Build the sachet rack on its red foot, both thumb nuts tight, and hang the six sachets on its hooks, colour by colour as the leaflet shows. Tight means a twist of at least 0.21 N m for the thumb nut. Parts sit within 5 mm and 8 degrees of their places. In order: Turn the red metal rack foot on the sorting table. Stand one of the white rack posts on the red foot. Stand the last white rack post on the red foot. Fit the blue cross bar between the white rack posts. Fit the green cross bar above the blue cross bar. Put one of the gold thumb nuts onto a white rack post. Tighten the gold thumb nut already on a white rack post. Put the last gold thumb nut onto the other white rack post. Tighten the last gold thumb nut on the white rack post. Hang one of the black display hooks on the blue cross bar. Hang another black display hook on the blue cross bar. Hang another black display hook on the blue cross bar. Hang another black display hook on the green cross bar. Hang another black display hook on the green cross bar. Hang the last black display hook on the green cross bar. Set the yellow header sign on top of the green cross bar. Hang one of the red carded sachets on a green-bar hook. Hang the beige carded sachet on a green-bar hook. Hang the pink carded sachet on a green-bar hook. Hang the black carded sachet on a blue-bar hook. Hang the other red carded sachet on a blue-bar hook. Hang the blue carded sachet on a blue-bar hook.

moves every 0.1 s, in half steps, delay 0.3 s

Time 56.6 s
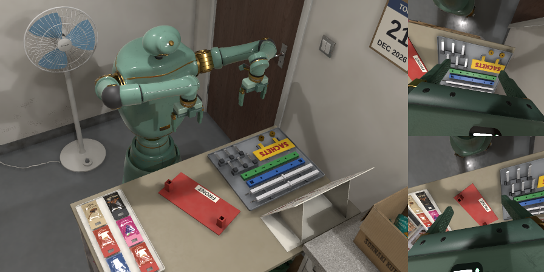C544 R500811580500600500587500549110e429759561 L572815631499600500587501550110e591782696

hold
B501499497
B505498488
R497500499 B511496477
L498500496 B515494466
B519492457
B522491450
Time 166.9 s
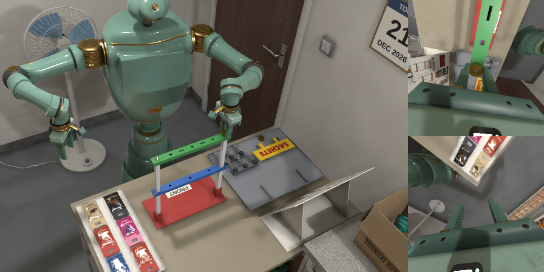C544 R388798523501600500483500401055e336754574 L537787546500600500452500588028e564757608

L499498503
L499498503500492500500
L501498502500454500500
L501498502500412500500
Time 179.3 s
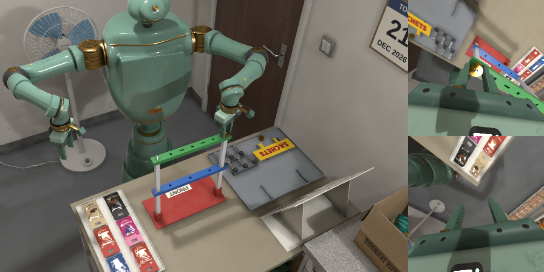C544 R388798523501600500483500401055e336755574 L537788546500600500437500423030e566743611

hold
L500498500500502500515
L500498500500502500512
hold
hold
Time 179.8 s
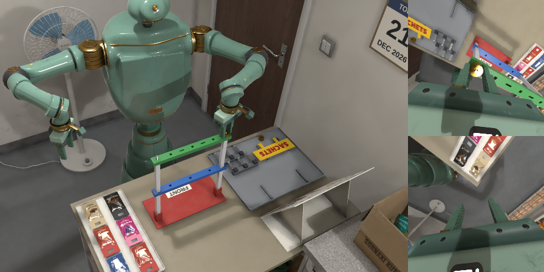C544 R388798523501600500483500401055e336755574 L537788546500600500432500426032e566743611

L499498503498476501500
L499500503498432501500
L501498502500400500500
L500498500500388500500
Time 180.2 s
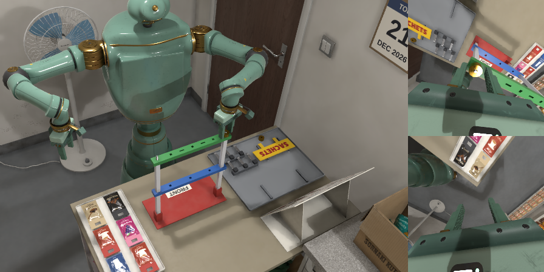C544 R388798523501600500483500401055e336755574 L537788546500600500433500426041e566743611

L500498500500388500500
L499500503500388500500
L501498502500388500500
L500498500500388500500
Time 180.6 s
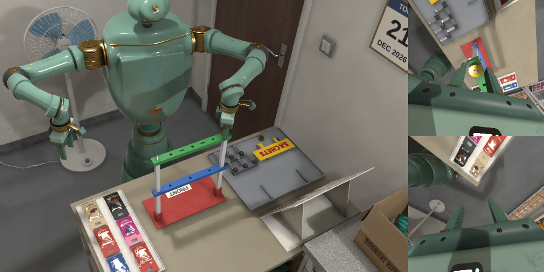C544 R388798523501600500483500401055e336755574 L537788546500600500498500400041e565738612

L500498500498390501500
L501498502498390501500e487464506
L501498502500388500500
L501498502500388500500
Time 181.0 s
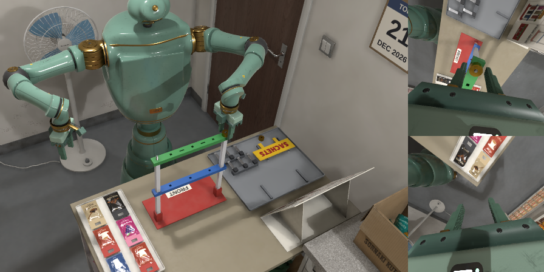C544 R389798523501600500483500401055e336755574 L537788546500600501571500430041e563731613

L500498500498390501500e495486503
L498498501498388501500e501498502
L501500502500390500500e502504499
L501500502500388500500e502504499
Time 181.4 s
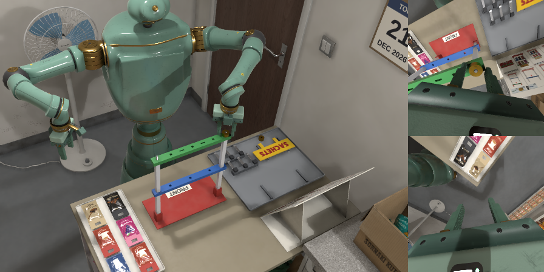C544 R388798523501600500483500401055e336755574 L537787546500600500600500504041e560724613

L500500500498388501500e501500502
L498498501498388501500e499496503
L499498503500412500496e500500500
L501498502500456500500
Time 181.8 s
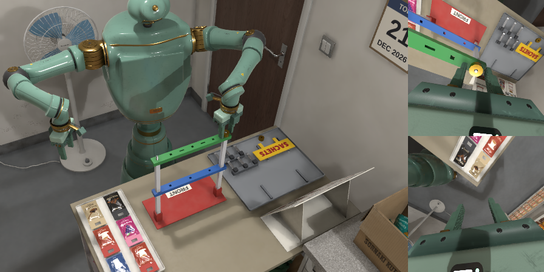C544 R389798523501600500483500401055e336754574 L537788546500600501566499575041e560724613

L500500500500488500496
L500500500
L500500500500502500496
hold
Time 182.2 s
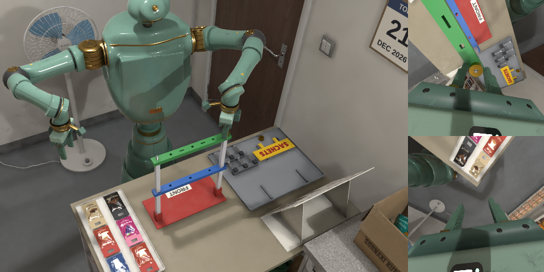C544 R388798523501600500483500401055e336755574 L537787546500600501522499598033e560724614

L501498502498500501496
hold
L498498501500500500496
L498498501
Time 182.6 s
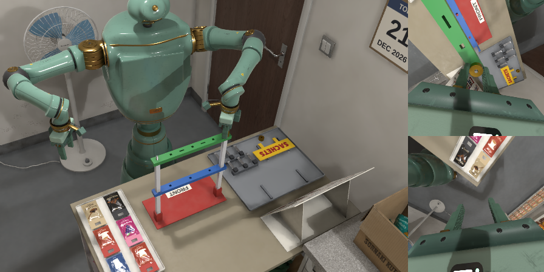C544 R388798523501600500483500401055e336755574 L537788546500600501522499598028e560724613

L499498503500526500500
L499498503500570500500
L500500500500604500500
L500500500500616500500
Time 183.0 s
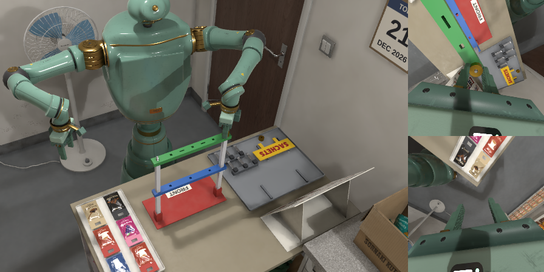C544 R389798523501600500483500401055e336755574 L537788546500600500523500597028e560724614

L500500500500600500496
L500500500500570500500
L500500500500548500496
L498500501500540500506
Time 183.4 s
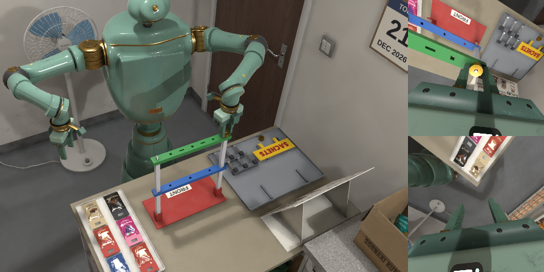C544 R389798523501600500483500401055e336755574 L537787546500600500581500558029e563730613

L499500503500538500500
L499500503500538500500
L500500500502556499506
L500500500502586499500
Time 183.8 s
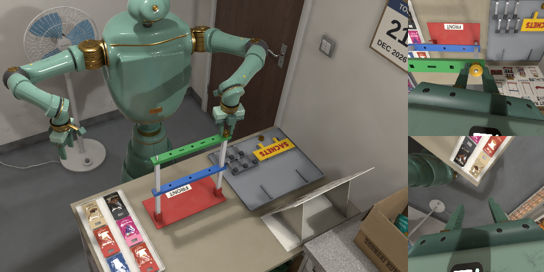C544 R389798523501600500483500401055e336755574 L537787546500600500596500527029e564733613

L498502501500608500500
L498502501500614500506
L498502501500614500506
L500500500500616500506
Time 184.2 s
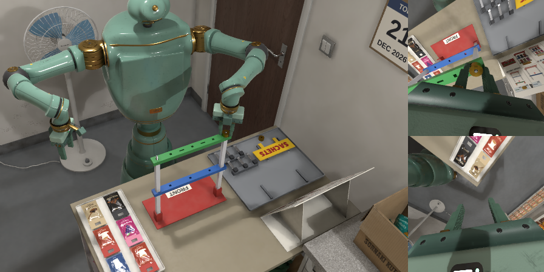C544 R388798523501600500483500401055e336755574 L537787546500600501597500477028e565737612

L500500500500598500500
L498500501499568498506
L499500503499548498506
L500500500500540500500
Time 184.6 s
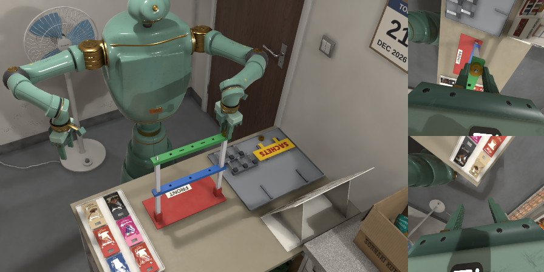C544 R388799523501600500483500401055e336755574 L537787546500600501550501413028e566744611

L500500500500540500506
L498500501500540500500
L501500502500540500500
L501500502500538500500
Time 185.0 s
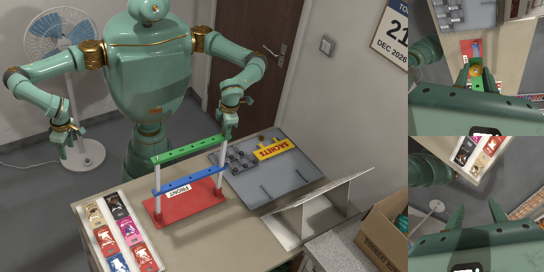C544 R388798523501600500483500401055e336755574 L537787546500600501517501402030e566747610

L500500500500538500500
L500500500500538500500
L500500500500538500506
L500500500500536500506
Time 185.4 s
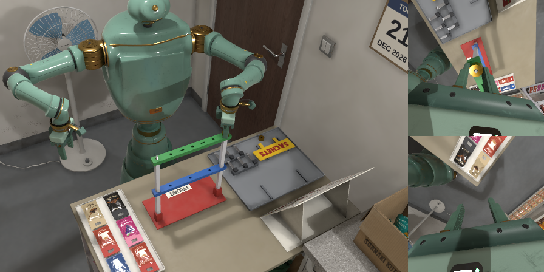C544 R389798523501600500483500401055e336755574 L537787546500600500489500401029e566749609

L501500502500554500506
L498500501498586501500
L500500500500490500500
L500500500500448500506
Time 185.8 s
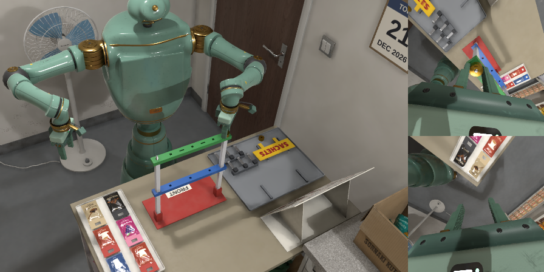C544 R388798523501600500483500401055e336755574 L537787546500600501462501408029e565752609

L500498500500468500506
L500498500500500500506
L500498500
L500498500500500500506
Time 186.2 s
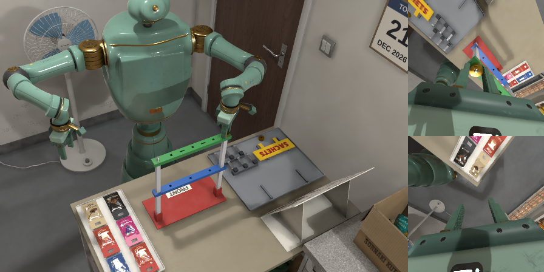C544 R388798523501600500483500401055e336755574 L537788546500600500460500408029e565752609

L499498503500500500504
L499498503500506500500
L500498500500510500500
L500498500500510500500
hold
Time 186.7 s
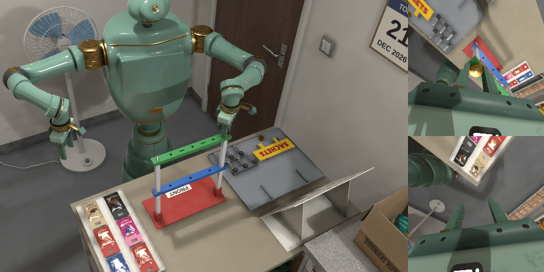C544 R389798523501600500483500401055e336755574 L537788546500600501460501408028e565751609

hold
hold
hold
L500498500500510500500
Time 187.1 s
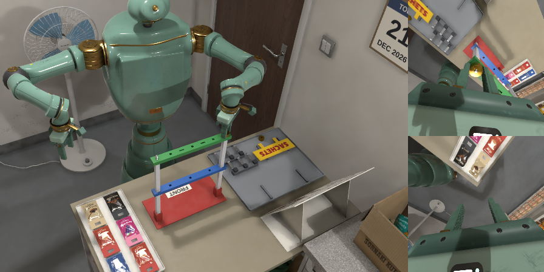C544 R389798523501600500483500401055e336755574 L537788546500600501456501410028e565752609

L500498500500516500500
L498498501500514500500
hold
hold
hold
